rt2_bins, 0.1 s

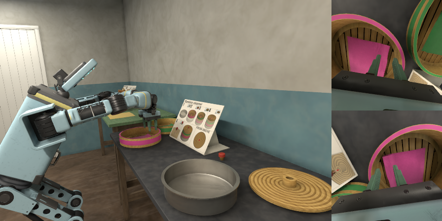R 663 -57 891, 0 0 -100, -100 -3 0, 35. L 664 55 891, 0 0 -100, 100 -2 0, 33. Base. Camera 213 -1316 1267, 40 90 -18, 91 -41 -6

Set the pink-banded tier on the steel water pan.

0 124 124 137 128 129 147 170 124 132 137 127 128 108 178 128 128 128
